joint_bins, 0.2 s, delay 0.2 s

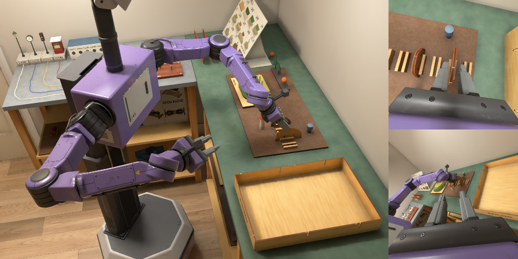R joints 129 81 64 110 141 59 -52, 505 -215 1215, 32 90 -31, 81 -42 -40, 30. L joints 85 42 86 90 22 92 58, 654 250 946, 51 30 -80, 50 -87 -1, 23. Torso joints 771. Base. Camera 832 -1015 2053, -32 67 -67, 92 38 -6

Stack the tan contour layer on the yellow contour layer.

128 128 128 128 128 128 128 80 125 126 129 121 130 123 127 64 128 128 128 128
